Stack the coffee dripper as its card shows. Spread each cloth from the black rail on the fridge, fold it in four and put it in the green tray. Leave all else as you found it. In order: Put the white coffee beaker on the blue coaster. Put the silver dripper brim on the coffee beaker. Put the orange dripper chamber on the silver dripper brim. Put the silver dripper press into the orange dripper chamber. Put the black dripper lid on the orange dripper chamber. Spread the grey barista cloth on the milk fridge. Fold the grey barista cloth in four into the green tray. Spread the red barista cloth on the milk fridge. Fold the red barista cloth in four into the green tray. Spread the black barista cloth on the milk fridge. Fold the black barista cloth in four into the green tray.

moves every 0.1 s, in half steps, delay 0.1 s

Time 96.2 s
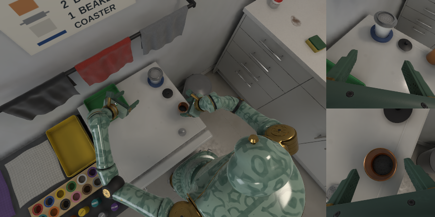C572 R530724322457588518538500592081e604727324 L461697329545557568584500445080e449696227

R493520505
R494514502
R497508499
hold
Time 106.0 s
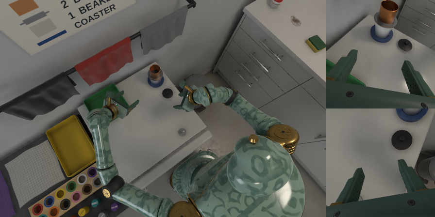C572 R522704320453586519536499593060e591710333 L461697329545557568584500445080e449696227

R533526416497486497497
R530524419499486496497
R530522423499486496497
R527518433497488497497
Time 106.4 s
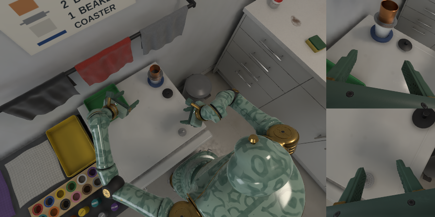C572 R529710302453587514526499596054e592711333 L461697329545557568584500445080e449696227

R522516443497490499497
R518514451497490499497
R515512460499492498497
R511508471499494498497
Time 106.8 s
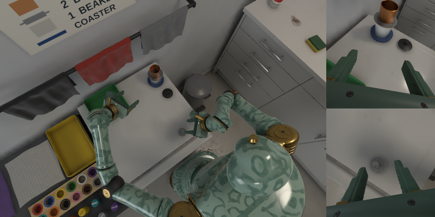C572 R533714291453588510520500598048e590712331 L461697329545557568584500445080e449696227

R507504478499496498497
R504502488499498498497
R503502497498500501497
R502500499498500501497
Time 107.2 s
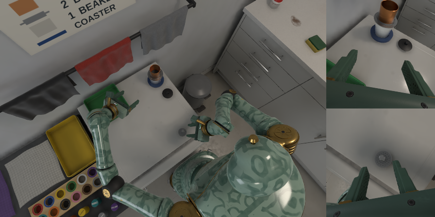C572 R534714289454588508518500598042e590712331 L461697329545557568584500445080e449696227

hold
R500500500
R496508501
R492518501502500499497
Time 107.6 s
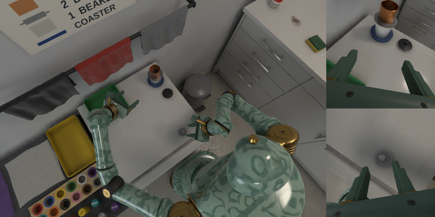C572 R534715289454588508518500598040e590713330 L461697329545557568584500445080e449696227

R488528502
R487532505500500500497
R485532505e514546467
R487530505500500500496e510544464
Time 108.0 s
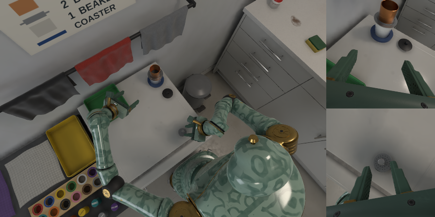C572 R530722290454589508518500598034e593721325 L461697329545557568584500445080e449696227

R490524502e509532473
R492518501503500501500e506520483
Re503510490
hold
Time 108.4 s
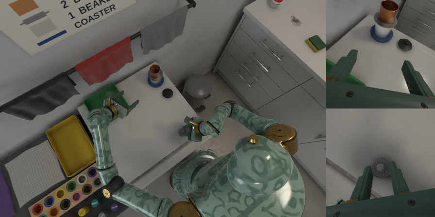C572 R528726290454588509518499598030e594726321 L461697329545557568584500445080e449696227

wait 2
R502500499500500500497
hold
R500498500500500500497
R500498500500500500497
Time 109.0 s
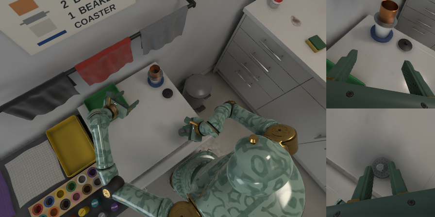C572 R529726290454588509518499598026e594726321 L461697329545557568584500445080e449696227

R500500500500500500497
R502500499500500500497
R502498499500500500497
R499498498500500500497
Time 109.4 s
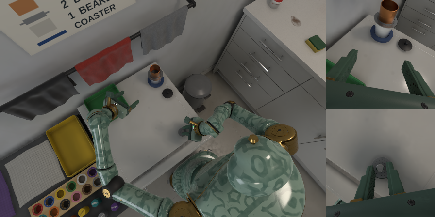C572 R529726290454588509518500598020e594726321 L461697329545557568584500445080e449696227

R499500498500500500497
R502500499500500500497
R502498499500500500497
R500498500500500500497
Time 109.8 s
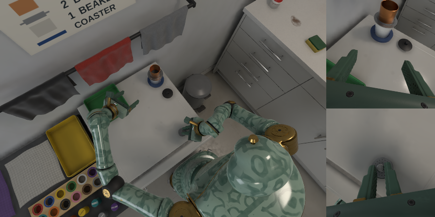C572 R529726290454588509518500598014e594726321 L461697329545557568584500445080e449696227

R500500500500500500497
hold
R501500497500500500497
hold
hold
